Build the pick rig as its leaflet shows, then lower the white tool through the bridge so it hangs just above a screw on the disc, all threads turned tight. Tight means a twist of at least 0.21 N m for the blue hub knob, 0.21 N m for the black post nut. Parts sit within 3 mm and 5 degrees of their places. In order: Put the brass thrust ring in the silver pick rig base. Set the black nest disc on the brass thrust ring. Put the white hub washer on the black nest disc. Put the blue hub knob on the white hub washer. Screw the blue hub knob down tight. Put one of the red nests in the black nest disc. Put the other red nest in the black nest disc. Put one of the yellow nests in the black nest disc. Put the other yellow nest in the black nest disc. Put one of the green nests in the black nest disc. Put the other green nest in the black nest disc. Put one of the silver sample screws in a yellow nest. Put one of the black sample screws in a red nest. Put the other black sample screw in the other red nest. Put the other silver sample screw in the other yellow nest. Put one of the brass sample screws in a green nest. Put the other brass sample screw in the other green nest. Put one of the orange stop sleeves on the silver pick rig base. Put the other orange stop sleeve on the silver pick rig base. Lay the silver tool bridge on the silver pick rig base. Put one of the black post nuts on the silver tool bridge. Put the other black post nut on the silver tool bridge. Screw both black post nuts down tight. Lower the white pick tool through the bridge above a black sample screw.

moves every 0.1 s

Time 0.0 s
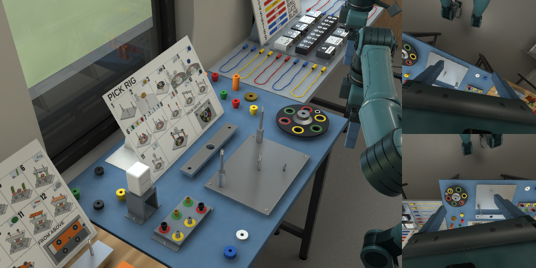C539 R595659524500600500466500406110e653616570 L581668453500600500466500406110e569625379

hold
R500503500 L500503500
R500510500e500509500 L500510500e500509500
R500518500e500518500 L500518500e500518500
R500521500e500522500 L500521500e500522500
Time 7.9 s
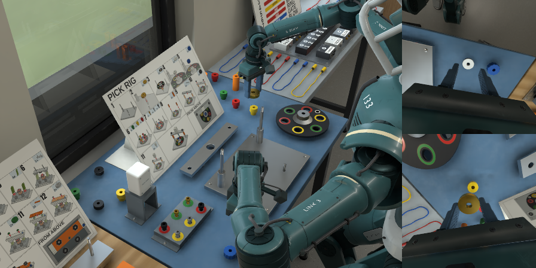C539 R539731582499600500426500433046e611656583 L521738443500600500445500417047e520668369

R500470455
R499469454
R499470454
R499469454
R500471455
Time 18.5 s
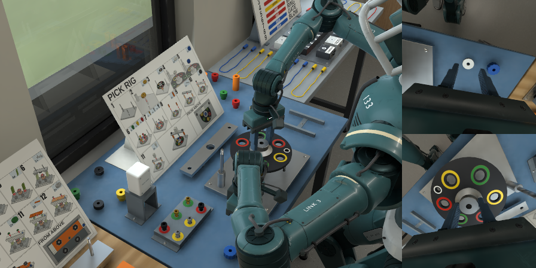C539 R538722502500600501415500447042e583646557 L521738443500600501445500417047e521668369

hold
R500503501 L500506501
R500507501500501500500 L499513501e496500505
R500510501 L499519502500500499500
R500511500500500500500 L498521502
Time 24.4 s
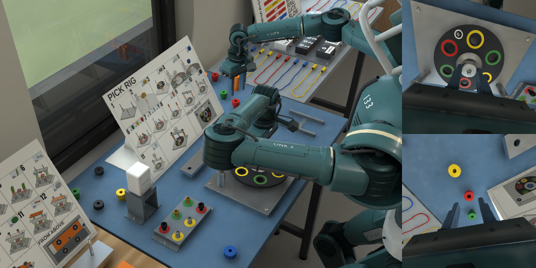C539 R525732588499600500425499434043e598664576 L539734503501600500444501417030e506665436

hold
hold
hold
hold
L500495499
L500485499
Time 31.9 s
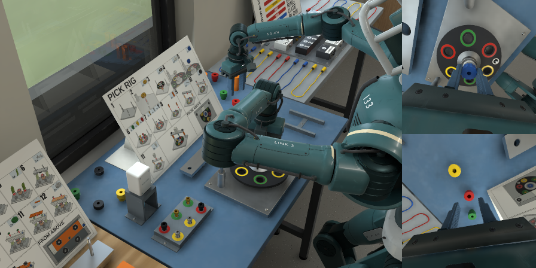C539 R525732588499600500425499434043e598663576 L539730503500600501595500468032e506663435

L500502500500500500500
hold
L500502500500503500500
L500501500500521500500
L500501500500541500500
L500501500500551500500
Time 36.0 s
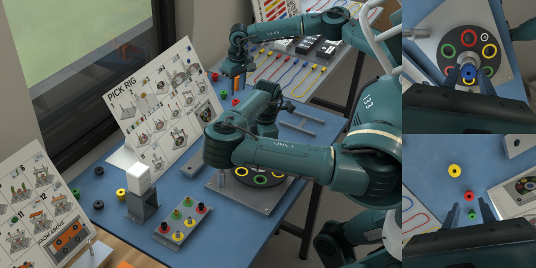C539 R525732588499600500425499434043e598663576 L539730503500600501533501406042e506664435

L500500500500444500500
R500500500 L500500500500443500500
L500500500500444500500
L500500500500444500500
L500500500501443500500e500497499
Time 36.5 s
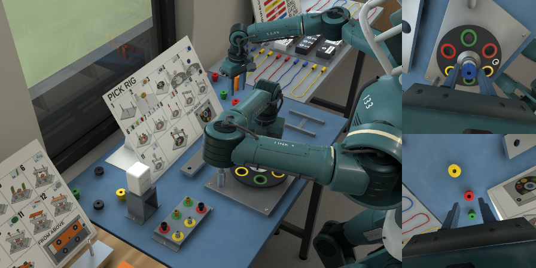C539 R525732588499600500425499434043e598663576 L539730503500600500596500470042e506663435

L500500500501444500500
L500500500500444500500
L500500500500444500500
L500500500500443500500
L500500500500443500500e500498500
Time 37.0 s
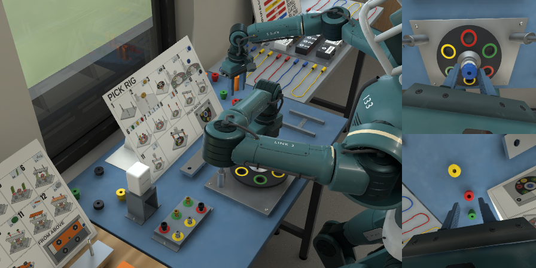C539 R525732588499600500425499434043e598663576 L539730503500600501566499575042e506663435

L500500500500443500500
L500500500500445500500
L500500500501444500500
L500500500501444500500e500496499
L500500500500444499500
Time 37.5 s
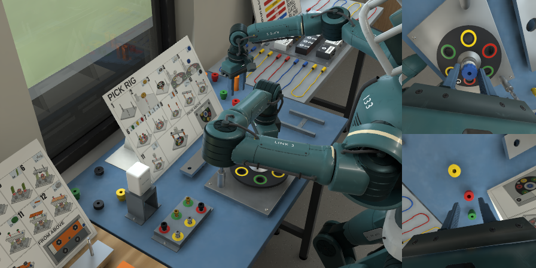C539 R525732588499600500425499434043e598663576 L539730503500600501469499595042e506662435

L500500500500447499500
L500500500500466500500
hold
hold
L500500500500500500476
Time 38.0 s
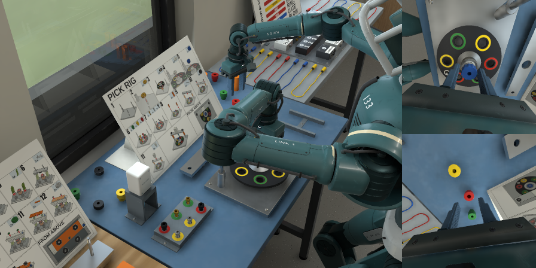C539 R525732588499600500425499434043e598663576 L539730503500600501427499568042e506662435

hold
hold
hold
L501500499500504500500
L501500499500523500500
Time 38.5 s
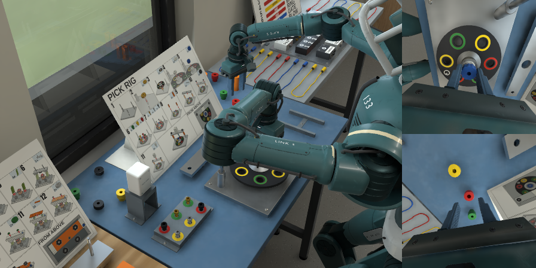C539 R525732588499600500425499434043e598663576 L539730503500600501428499569032e506662435

L501500499499544500500
L501500499499555500500
L501500499500558500500
L501500499500558500500
L501500499499557500500e500499501
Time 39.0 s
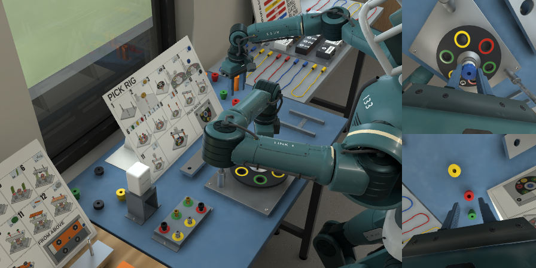C539 R525733588499600500425499434043e598663576 L539730503500600501513499599032e506663435

L501500499499556500500
L501500499500557501500
L501500499500557501500
L501500499499557500500
L501500499499557500500
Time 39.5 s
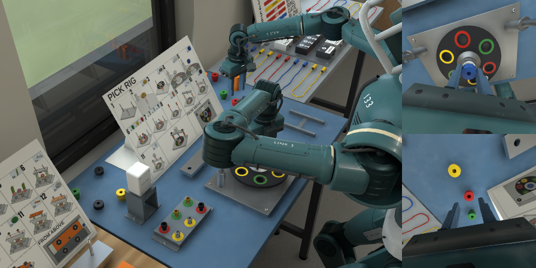C539 R525733588499600500425499434043e598662576 L539730503501600501592499539032e506663435

L500500499499557501500e500496500
L500500499499557501500
L500500499500557501500
L500500499500557501500
L500500499500556501500
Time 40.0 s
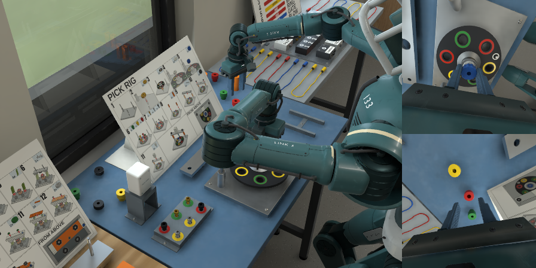C539 R525732588499600500425499434043e598663576 L539730503501600501580500440032e506663435

L500500499500557501500
L500500499500557501500
L500500499500556501500
L500500499500557501500
L500500499500557501500e500498500
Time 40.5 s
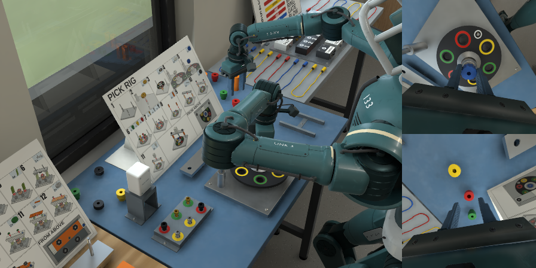C539 R525732588499600500425499434043e598663576 L539730503501600501489501401032e506664435

L500500499500557501500
L500500499500556500500
L500500499500556500500
L500500499500556500500
L500500499500557500500
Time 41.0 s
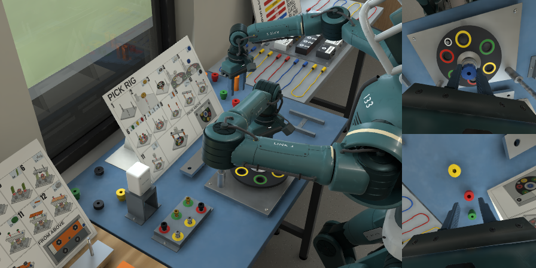C539 R525733588499600500425499434043e598662576 L539730503501600501409501459032e506664435

L500500499500557500500e501497502
L500500500500553500500
L500500500500534500500
hold
hold
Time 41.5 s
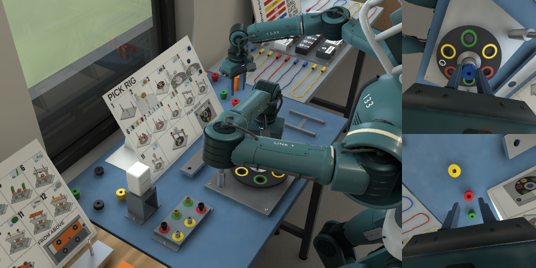C539 R525732588499600500425499434043e598662576 L539730503501600501404500529032e506663435

hold
L500500499500500500510
hold
L500500500
hold
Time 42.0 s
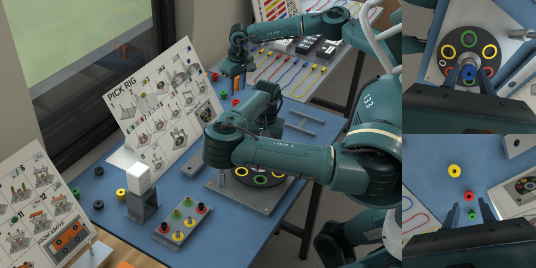C539 R525732588499600500425499434043e598662576 L539730503501600501404500529042e506663435

L500500501500488500500
L500500500500465500500
L500500500500449500500
L500500500500445500500
L500500500500444500500e501498502
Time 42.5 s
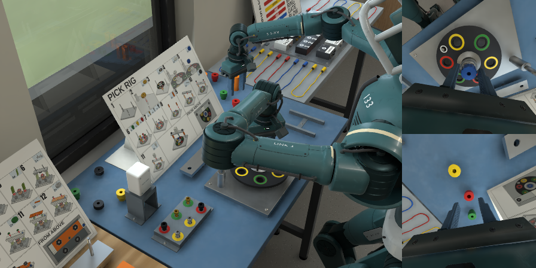C539 R525732588499600500425499434043e598662576 L539730503500600501406501466042e506664435

L500500500500444500500
L500500500500444500500
L500500500500444500500
L500500500500444500500
L500500500501444500500e500498499
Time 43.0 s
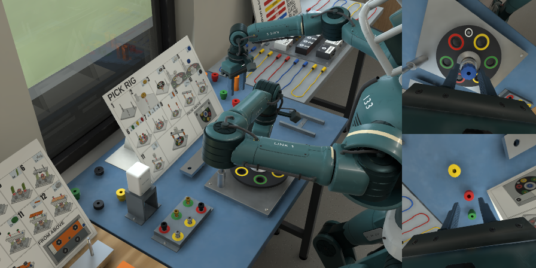C539 R525732588499600500425499434043e598663576 L539730503500600500482500402042e506664435

L500500500501444500500
L500500500500444500500
L500500500500444499500
L500500500500444499500
L500500499500444500500e500497500
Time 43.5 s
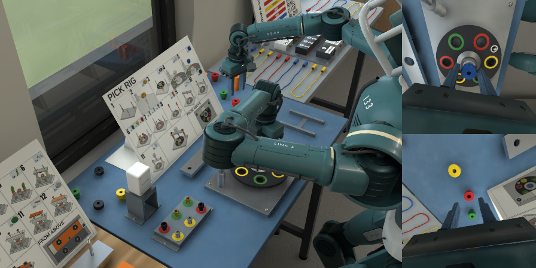C539 R525732588499600500425499434043e598663576 L539730503501600501575500434042e506664435

L500500500500443500500
L500500500500444500500
L500501500500444500500
L500500500500444500500
L501500500500444500500e500498500
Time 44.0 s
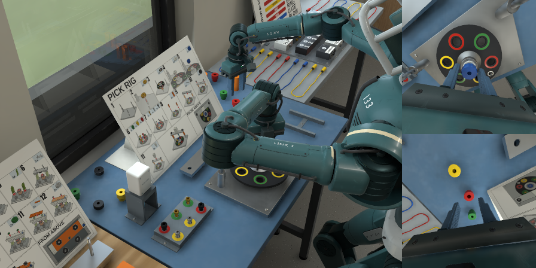C539 R525733588499600500425499434043e598663576 L539730503501600501595499532042e506663435

L500500500500444500500
L500500500500443500500
L500500500500443500500
L500500500500444500500e501496502
L500500500500444500500
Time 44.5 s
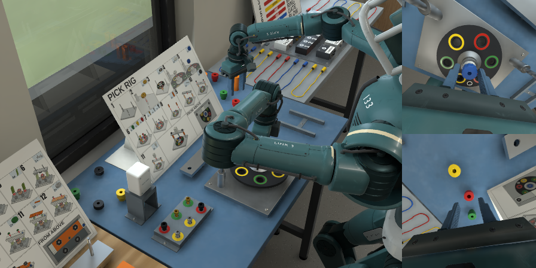C539 R525732588499600500425499434043e598663576 L539730503501600501530499595042e506663435

L500499500500443500500
L500499500500444500500
L500500500500444500500
L500500500500456500500
L500500500500479500500
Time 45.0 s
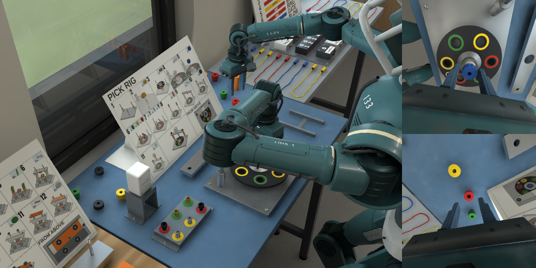C539 R525732588499600500425499434043e598663576 L539730503500600501434500575042e506662435

hold
hold
L500500500500500500476
hold
hold
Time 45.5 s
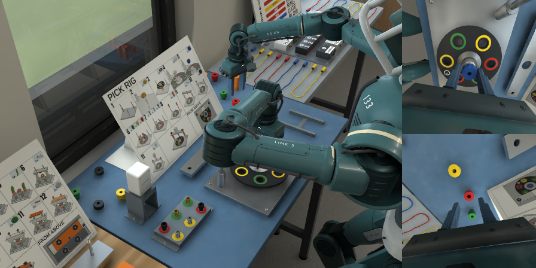C539 R525732588499600500425499434043e598663576 L539730503500600501426499568033e506662435

hold
hold
hold
L501500500500513500500
L501500500500535500500
L501500499500551500500e500497499
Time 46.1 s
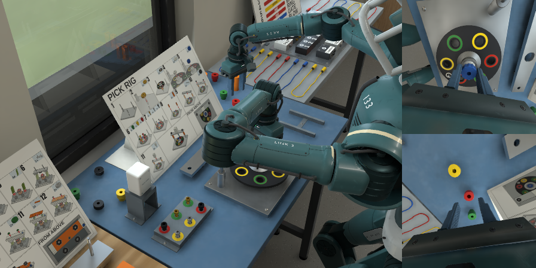C539 R525732588499600500425499434043e598663576 L539730503500600501444499583032e506663435

L501500499500556500500
L501500499499557500500
L501500499499557500500
L501500499500557500500
L501500499500557500500
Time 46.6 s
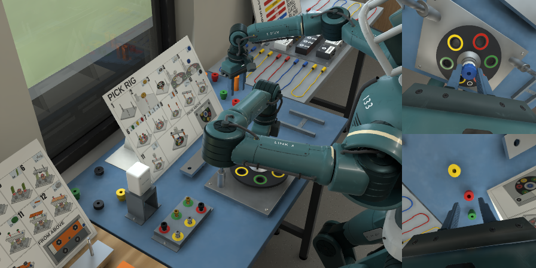C539 R525732588499600500425499434043e598663576 L539730503501600501533499595032e506663435

L501500499500557501500
L501500499500557501500e500497500
L501500499499557500500
L501500499499556500500
L500500499500557501500
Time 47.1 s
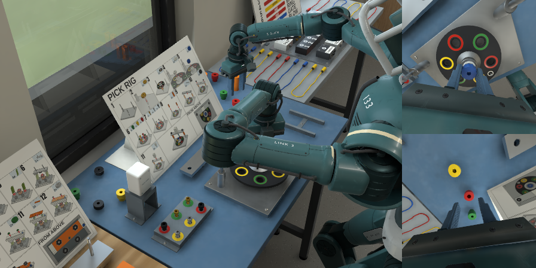C539 R525732588499600500425499434043e598663576 L539730503501600501600499510032e506663435

L500500499500557501500
L500500499499557501500
L500500499500557501500
L500500499500557501500
L500500499500557501500e500498500
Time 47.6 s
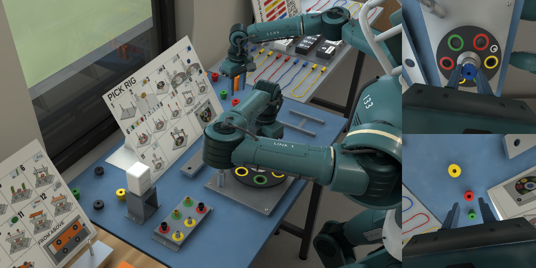C539 R525733588499600500425499434043e598663576 L539730503501600501567500425032e506664435

L500500499500557501500
L500500499500557501500
L500500499500557501500
L500500499500557500500
L500500499500557500500
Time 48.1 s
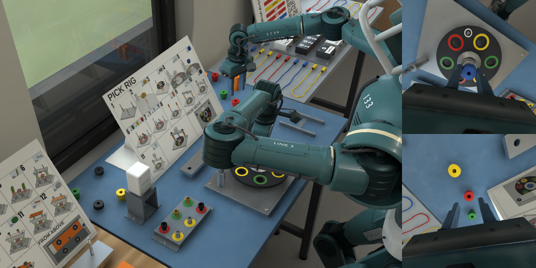C539 R525733588499600500425499434043e598663576 L539730503500600501469501405032e506664435

L500500499500557500500e500497499
L500500499500556500500
L500500499500556500500
L500500499500556500500
L500500500500556501500
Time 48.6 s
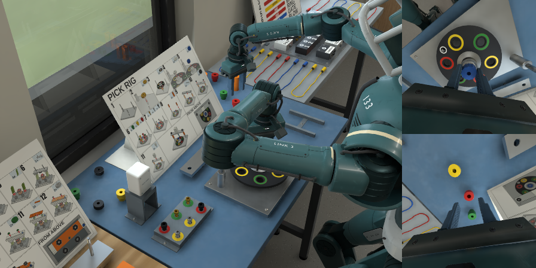C539 R525732588499600500425499434043e598663576 L539730503501600501401501490032e506664435

L500500500500543501500
L500500500500521500500
L500500499500506500500
hold
hold
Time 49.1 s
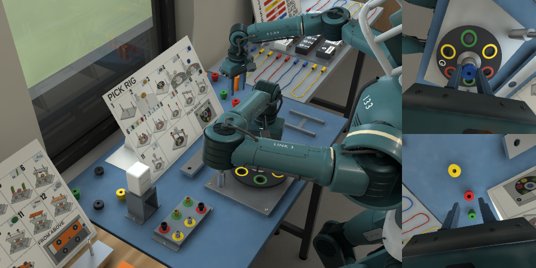C539 R525732588499600500425499434043e598663576 L539730503501600501404500529032e506664435

L500500500500500500510
hold
L500500500
hold
L500500500500487500500
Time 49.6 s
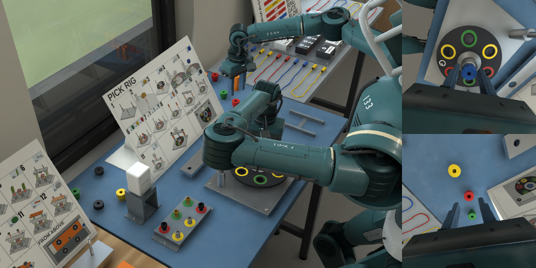C539 R525732588499600500425499434043e598663576 L539730503501600501404500529042e506664435

L500500500500465500500e500496500
L500500500500450500500
L500500500500444500500
L500501500500444500500
L500500500500443500500
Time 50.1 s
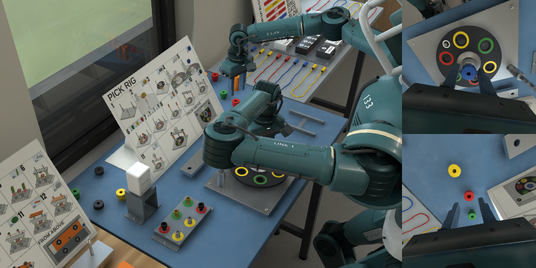C539 R525733588499600500425499434043e598663576 L539730503500600501415501448042e506664435

L500500500500443500500
L500500500500444500500e500497500
L500500500500444500500
L500499500500444500500
L500500500500443500500
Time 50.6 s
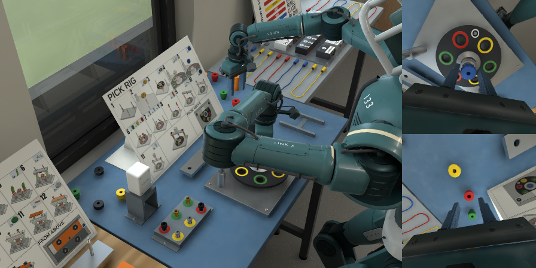C539 R525732588499600500425499434043e598663576 L539730503500600500502500400042e506663435

L500500500501443500500
L500500500501444500500e500498499
L500500500500445500500
L500500500500443500500
L500500500500443500500
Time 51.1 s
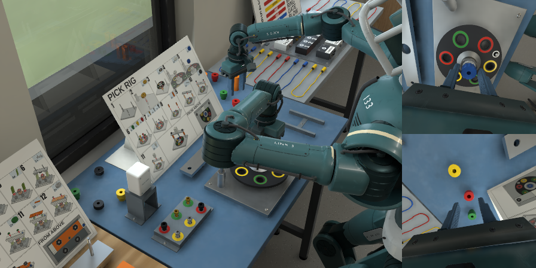C539 R525732588499600500425499434043e598663576 L539730503500600501587500451042e506663435

L500500500500444500500
L500500500500444500500e500497500
L500500500500444500500
L500500500501443500500
L500500500501444500500
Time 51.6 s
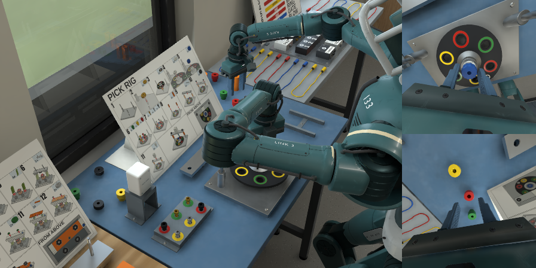C539 R525732588499600500425499434043e598663576 L539730503500600501591500542042e506663435

L500500500500443500500
L501500500500444500500e500497500
L501500500500444500500
L500500500500444499500
L499500500500444500500
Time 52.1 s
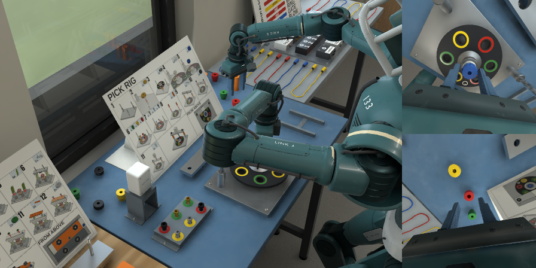C539 R525732588499600500425499434043e598663576 L539730503500600501500499600042e506663435

L499500500500443500500
L500500500500444500500
L500500500500456500500e500496500
L500500500500478500500
hold
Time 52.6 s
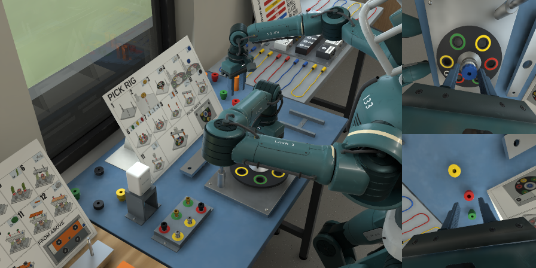C539 R525732588499600500425499434043e598663576 L539730503500600501427500568042e506662435

hold
L500500500500501500476
hold
hold
hold
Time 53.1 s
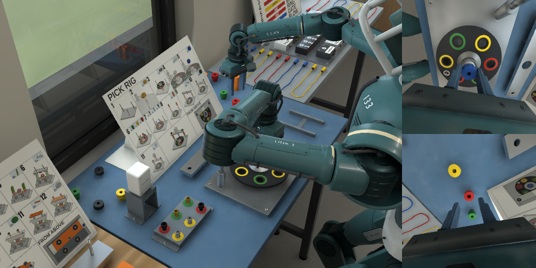C539 R525733588499600500425499434043e598663576 L539730503500600501427499568033e506662435

hold
hold
L501500500500512500500
L501500500500534500500
L501500499500551500500
L501500499500556500500
